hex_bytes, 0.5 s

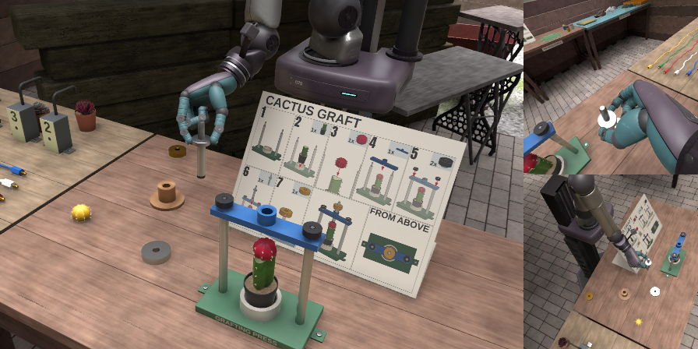R -90 413 789, 5 70 -72, -100 -1 -8, 18, tips 15 23 124, 15 67 125, 7 45 63, -10 42 56, -22 42 51. Base. Camera 1479, 3 52 85, 100 -5 0

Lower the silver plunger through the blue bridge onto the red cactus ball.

D1053F9FC800800800F7E800800800800800800800800800800800800800800800800800800
